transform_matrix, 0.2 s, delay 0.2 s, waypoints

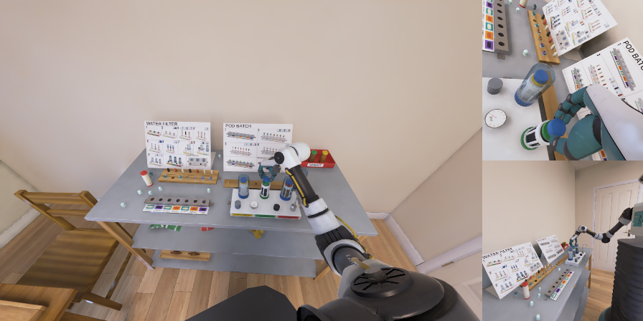R 519 -348 168, 0 0 -100, 91 41 0, 24, tips 16 26 124, 24 66 126, 7 65 125, -10 43 57, -22 42 52. Base. Head -22 40. Camera 70 -37 723, 71 -29 -64, -38 -93 0
matrix: -0.414 0.910 -0.001 0.519 0.910 0.414 0.001 -0.348 0.001 -0.001 -1.000 0.168; gripper: 0.024; thumb: 0.016 0.026 0.124; index: 0.024 0.066 0.126; middle: 0.007 0.065 0.125; ring: -0.010 0.043 0.057; little: -0.022 0.042 0.052
base: 0.000 0.000 0.000
head: -0.386 0.698

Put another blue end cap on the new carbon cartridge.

matrix: -0.413 0.911 0.003 0.519 0.911 0.413 0.004 -0.348 0.002 0.004 -1.000 0.159; gripper: 0.010; thumb: 0.015 0.031 0.122; index: 0.023 0.062 0.124; middle: 0.006 0.062 0.124; little: -0.021 0.041 0.053
head: -0.387 0.698
